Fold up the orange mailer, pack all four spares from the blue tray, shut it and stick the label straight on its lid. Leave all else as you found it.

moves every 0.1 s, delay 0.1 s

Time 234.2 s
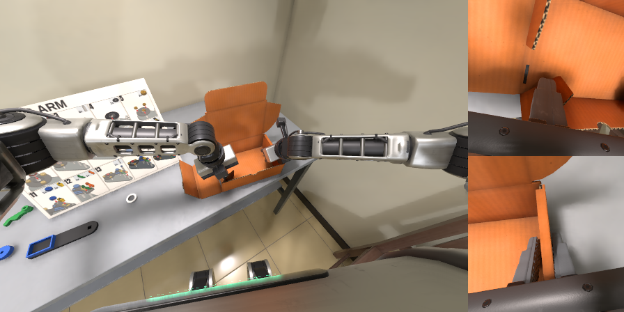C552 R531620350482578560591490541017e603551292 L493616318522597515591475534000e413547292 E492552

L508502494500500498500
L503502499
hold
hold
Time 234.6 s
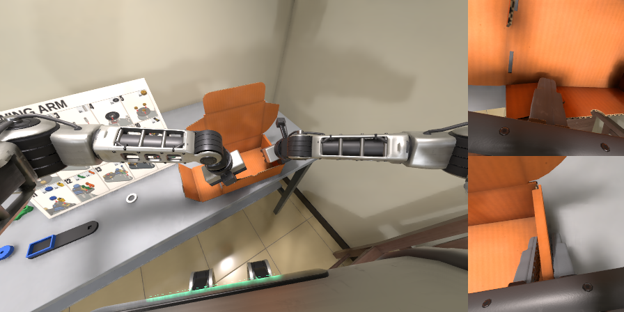C552 R530620350481578559590490542016e603551292 L498616314526595517590470533000e415549292 E492552

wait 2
L500501500
L495491505499500501500
L487475511499500503500
L479464513499500504500e488472501
L476463508498501503500
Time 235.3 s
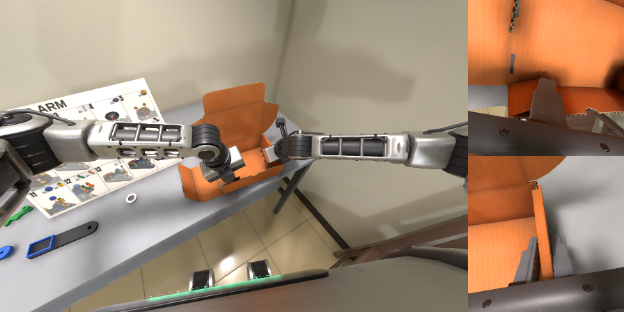C552 R530620350481578559590490542016e603551292 L496611316524596516590472533000e414546292 E492552

L469473503498501501500
L460488500498500498500
L454498499499500497500
L453501498499501496500
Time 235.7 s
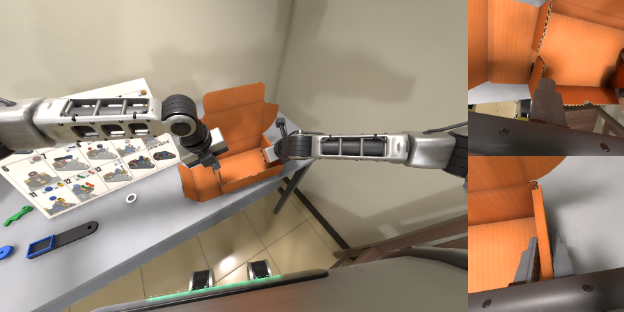C552 R530620350481578559590490542016e603551293 L483599317523596514591474533000e402538287 E492552

L453502498499501496500e463495466
L453502498498501496500e466495464
L454501499498501497500
L454501498499500497500
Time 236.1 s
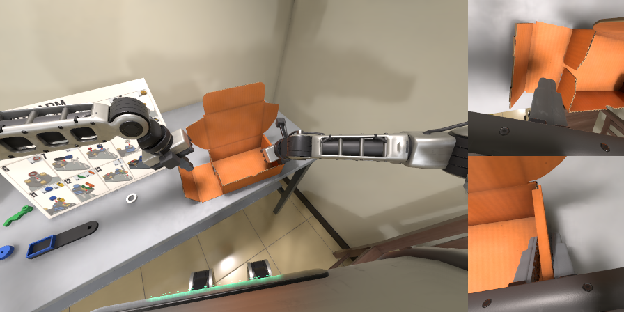C552 R530620350481578559590490542016e603551292 L463599316529595513589468532000e385536272 E492552

L465501499499500497500
L484502500
L497502502
hold
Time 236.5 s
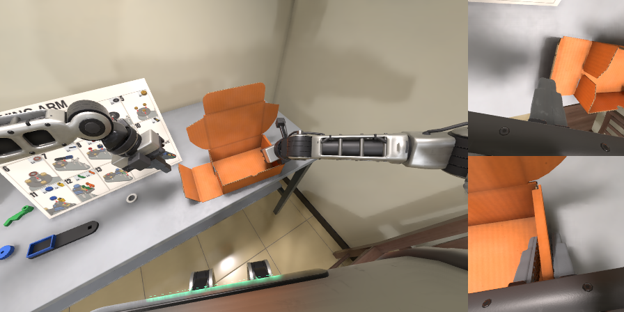C552 R530620350481578559590490542016e603551293 L449599314533594512588465532000e378536261 E492552

hold
L503514501501499498500
L507534499502498495500
L510548496502497493500
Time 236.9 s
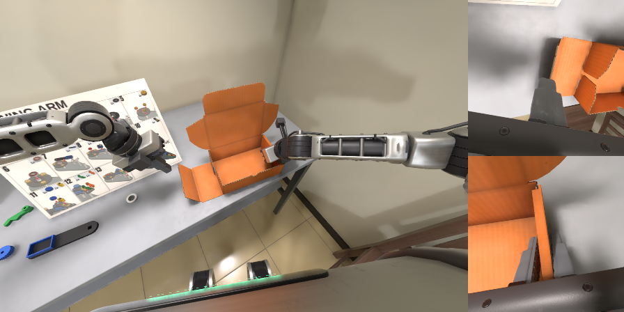C552 R530620350481578559590490542016e603551293 L449601314533593513588464532000e378537260 E492552

L512551496503497492500
L516538500503498493500e505518502
L521520506502499495500e509511511
L525506511501500496500
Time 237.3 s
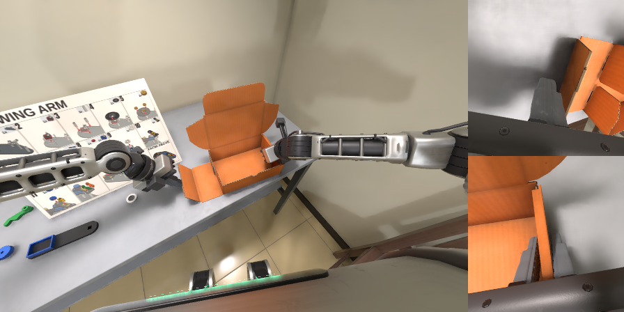C552 R530620350481578559590490542016e603551293 L454620313542589518582454534000e379546260 E492552

L525500511501500497500
L523494511
L522488510500500500500
L521483510499500502500
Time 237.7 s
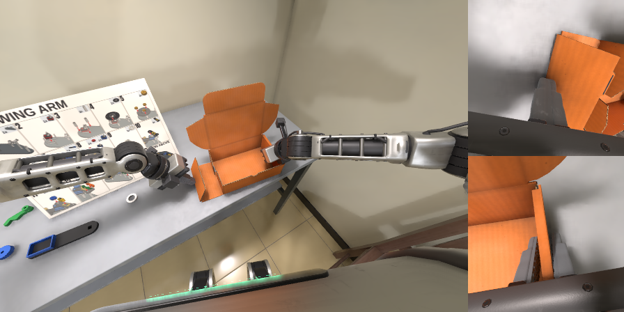C552 R531620350481578559590490542016e603551293 L464620317545587519580451533000e384549266 E492552

L519482509499500504510
L515481508500499506509
L511479507501498508540
L509481507504497509540e512487517
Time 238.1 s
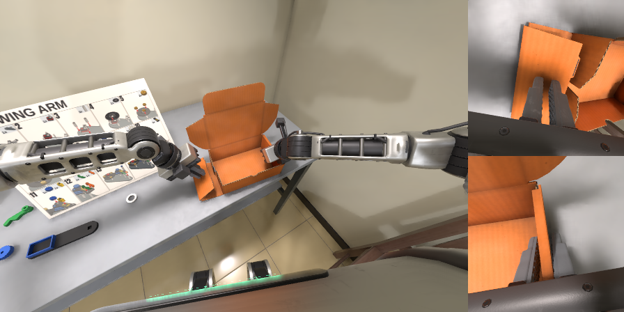C552 R530620350481578559590490542016e603551293 L471613320541589519583455534008e389547273 E492552

L510485509508495507540e511490514
L514493511510495505526
L521500514509496502511
L520505513508496501500
